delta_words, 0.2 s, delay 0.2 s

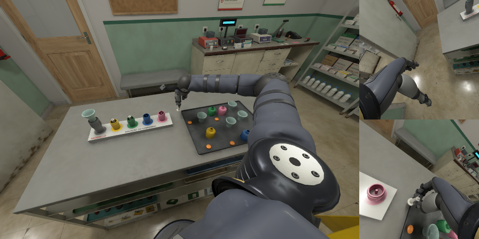R -4 473 610, 0 100 0, -16 0 99, 7, tips 16 35 125, 24 57 126, 7 57 126, -10 41 61, -21 40 55. L -578 291 -183, 0 100 0, 65 0 -76, 96, tips 15 12 123, 21 -106 124, 4 -106 125, -13 -107 122, -28 -104 102. Base. Head -41 45. Camera 586, 0 70 71, 100 0 0

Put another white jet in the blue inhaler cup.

R left 89 up 27 near 30 ccw 3 close 7t501506498i499497499m500496499r500500500l500500500 L right 0 B500500500
